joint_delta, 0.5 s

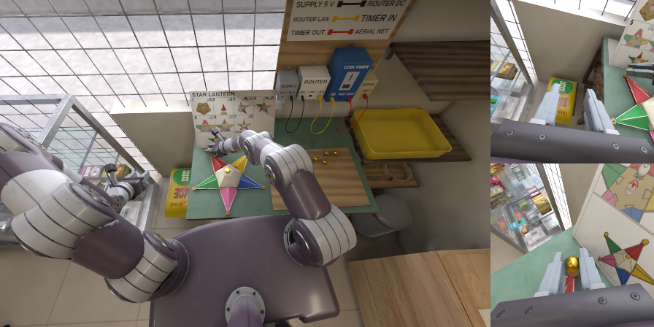R joints -16 77 36 33 106 33 43, 608 86 48, 43 66 -62, 84 -55 0, 25. L joints 43 37 27 124 -44 -57 173, 418 345 200, 78 -7 -62, -9 -100 0, 40. Torso joints 806. Base. Camera 10 -9 886, 50 -8 -86, -16 -99 0

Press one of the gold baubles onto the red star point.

R500503501496504499498493 B500500500
